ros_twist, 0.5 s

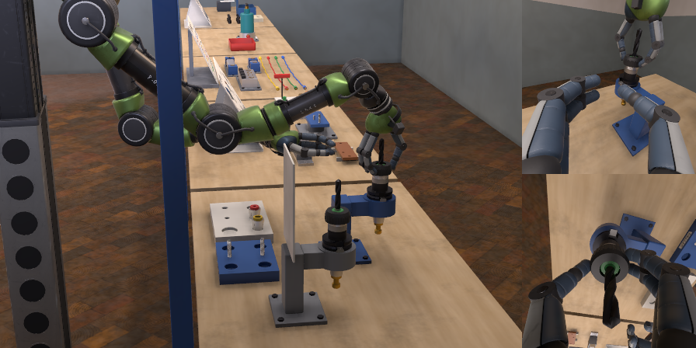R 747 -255 1030, -1 0 -100, -96 -26 0, 44, tips 0 -31 145, 12 29 146, -12 30 147. L 650 -104 1030, 82 -57 -9, -57 -82 -2, 24, tips 0 21 145, 12 -20 146, -12 -20 147. Base. Camera 153 -1965 1640, 16 93 -33, 98 -18 -1

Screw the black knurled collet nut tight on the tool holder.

right_twist: {linear: {x: 0.000, y: -0.001, z: 0.001}, angular: {x: 0.00, y: 0.00, z: 0.00}}
right_gripper: {position: 0.029}
right_thumb: {thumb_x: 0.000, thumb_y: -0.007, thumb_z: 0.001}
right_index: {index_x: 0.000, index_y: 0.002, index_z: 0.002}
right_middle: {middle_x: 0.000, middle_y: 0.006, middle_z: 0.000}
left_twist: {linear: {x: 0.000, y: 0.000, z: 0.000}, angular: {x: 0.00, y: 0.00, z: 0.00}}
left_gripper: {position: 0.024}
left_thumb: {thumb_x: 0.000, thumb_y: 0.000, thumb_z: 0.000}
left_index: {index_x: 0.000, index_y: 0.000, index_z: 0.000}
left_middle: {middle_x: 0.000, middle_y: 0.000, middle_z: 0.000}
cmd_vel: {linear: {x: 0.000, y: 0.000}, angular: {z: -0.002}}
